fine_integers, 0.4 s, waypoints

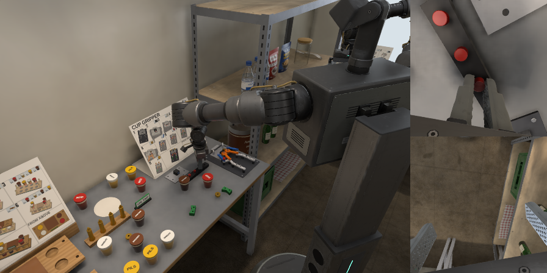R 399 -301 477, 0 0 -100, 63 78 0, 110. L 512 374 35, 0 0 -100, 99 -15 0, 13. Base. Camera -587 713 983, 79 -27 -55, -33 -95 -1
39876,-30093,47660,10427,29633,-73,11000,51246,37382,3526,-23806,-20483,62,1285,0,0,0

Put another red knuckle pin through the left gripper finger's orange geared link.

39892,-30124,47656,10426,29630,-69,11000,51296,35911,10619,-23818,-20498,49,686,7,3,1
